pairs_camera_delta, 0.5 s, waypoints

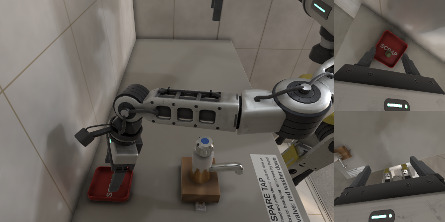R 145 -303 675, 0 76 64, 12 -64 76, 110. L -133 148 548, -33 79 53, -31 -61 73, 73. Base. Camera 526, 0 -76 -64

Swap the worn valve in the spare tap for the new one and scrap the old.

R: position x=+0 y=+0 z=+0 | L: position x=+38 y=-74 z=-50 rotation rx=+4.2 ry=+7.8 rz=-9.2 grip=+7
